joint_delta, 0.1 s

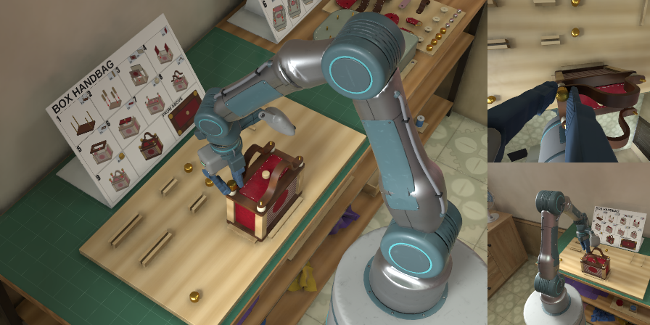R joints -16 19 121 -12 45 -143, 450 80 166, -3 -16 -99, -21 -96 16, 21. Torso joints 176. Camera -260 774 1404, 45 -46 -76, -71 -70 0

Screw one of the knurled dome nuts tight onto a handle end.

R514514477551541737480
